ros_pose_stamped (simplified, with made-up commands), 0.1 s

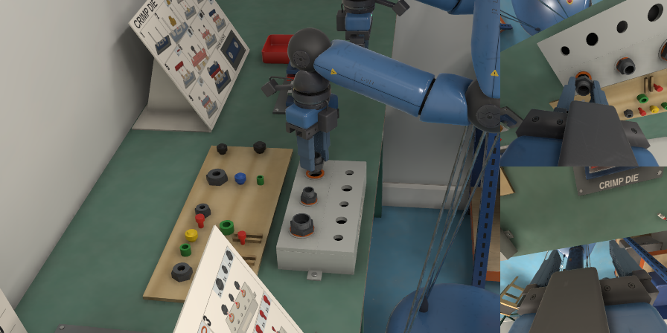R 315 -159 130, 0 0 -100, 0 -100 0, 94. L 372 143 79, 0 0 -100, 52 85 0, 31. Base. Camera 181 1307 857, 22 -80 -55, -97 -21 -8
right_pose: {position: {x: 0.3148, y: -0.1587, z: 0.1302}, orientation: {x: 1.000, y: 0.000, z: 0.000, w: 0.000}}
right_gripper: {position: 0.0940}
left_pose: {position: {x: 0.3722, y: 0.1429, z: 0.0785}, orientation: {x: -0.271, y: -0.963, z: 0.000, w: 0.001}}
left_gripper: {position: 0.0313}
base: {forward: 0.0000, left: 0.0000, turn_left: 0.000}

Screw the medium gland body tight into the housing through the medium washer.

left_pose: {position: {x: 0.3714, y: 0.1418, z: 0.0753}, orientation: {x: -0.266, y: -0.964, z: -0.001, w: 0.001}}
left_gripper: {position: 0.0000}
base: {forward: 0.0000, left: -0.0002, turn_left: 0.000}
